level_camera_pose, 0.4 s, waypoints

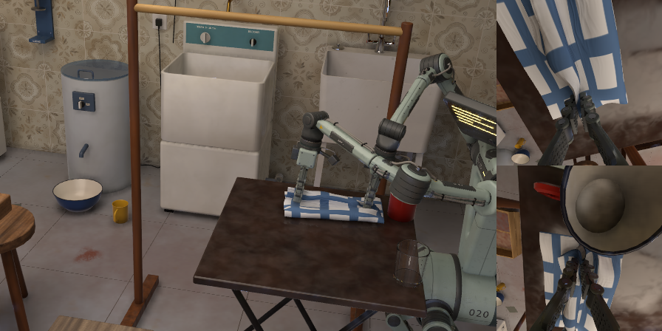R 407 861 1637, -14 99 4, -17 2 -99, 7. L 198 857 1654, -12 99 -3, -16 -5 -99, 5. Camera 1664, 2 42 91, 100 -6 0
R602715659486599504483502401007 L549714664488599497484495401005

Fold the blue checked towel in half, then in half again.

R602715662486599505483502401039 L549714664488599497484495401007
